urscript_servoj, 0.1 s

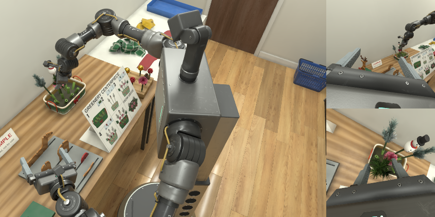R joints 89 41 -107 90 -69 -30 -55, 636 -390 255, 42 -28 -86, 14 -92 37, 61. L joints 22 47 8 127 -56 5 -121, 513 245 513, 57 -82 -7, -79 -53 -30, 110. Torso joints 927. Base. Camera 262 736 1295, -13 -68 -72, -99 5 14
servoj([1.5616, 0.7087, -1.8608, 1.5649, -1.2005, -0.5291, -0.9585]) # right
rq_move(114) # right
servoj([0.3859, 0.8188, 0.1406, 2.2193, -0.9772, 0.0854, -2.1106]) # left
rq_move(0) # left
set_torso([0.927])
set_base([0.000, 0.000, 0.0000])

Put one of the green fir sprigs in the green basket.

servoj([1.5180, 0.5544, -1.8781, 1.2892, -1.1295, -0.4373, -1.1560]) # right
rq_move(128) # right
servoj([0.3851, 0.8187, 0.1413, 2.2190, -0.9767, 0.0869, -2.1113]) # left
set_base([0.000, 0.000, -0.0002])
